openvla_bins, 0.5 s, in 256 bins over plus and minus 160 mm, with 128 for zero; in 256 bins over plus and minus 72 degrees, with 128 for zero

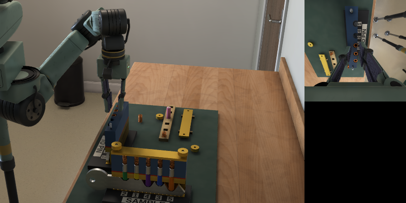R -110 8 1289, -2 90 44, -99 -8 12, 23. Base. Camera 744, 2 -90 -44

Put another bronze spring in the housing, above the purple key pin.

156 88 189 128 128 128 48 128 128 128
